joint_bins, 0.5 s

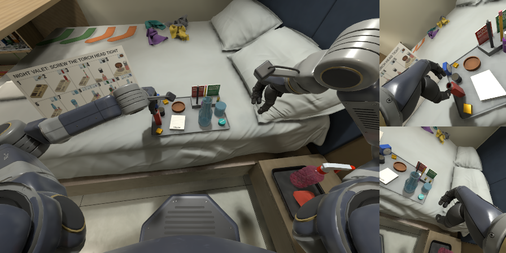R joints 57 85 -50 124 74 -108 54, 405 -214 447, 0 0 -100, 100 0 0, 26, tips 15 26 124, 23 67 125, 6 67 125, -10 40 66, -22 39 60. L joints 46 76 -86 113 34 -84 72, 520 154 319, 17 2 -98, -98 -11 -17, 40, tips 15 -19 124, 24 -75 126, 6 -74 125, -10 -40 66, -21 -39 59. Torso joints 256. Base. Head 0 54. Camera 105 0 755, 58 0 -81, 0 -100 0

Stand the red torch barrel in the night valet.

128 128 127 128 128 128 128 70 128 128 128 128 128 128 128 128 128 128 128 128 128 128 128 132 114 107 124 107 143 132 107 128 128 128 128 128 128 128 128 128 128 128 128 128 128 128 129 128 128 128 128 128
